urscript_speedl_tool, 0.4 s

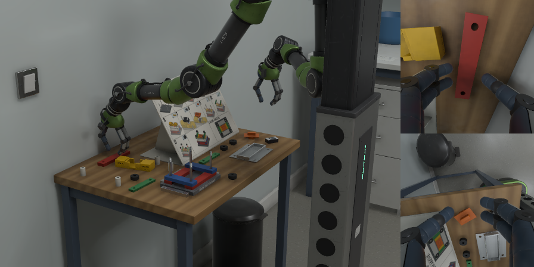R 268 711 2390, 0 100 0, 82 0 -58, 38, tips 0 -28 145, 12 27 146, -12 27 146. L -312 807 2100, 3 100 5, -88 0 48, 41, tips 0 30 145, 12 -29 146, -12 -29 146. Base. Camera 848, 0 34 94, 100 0 0

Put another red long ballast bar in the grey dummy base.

speedl(in_tool([0.000, 0.000, 0.000, 0.00, 0.00, 0.00]), a=5) # right
rq_move(180) # right
set_thumb([0.000, 0.000, 0.000]) # right
set_index([0.000, 0.000, 0.000]) # right
set_middle([0.000, 0.000, 0.000]) # right
speedl(in_tool([0.003, 0.000, 0.041, 0.00, 0.00, 0.00]), a=5) # left
rq_move(183) # left
set_thumb([0.000, -0.008, -0.001]) # left
set_index([0.000, 0.006, -0.001]) # left
set_middle([0.000, 0.006, -0.001]) # left
set_base([0.000, 0.000, 0.000])
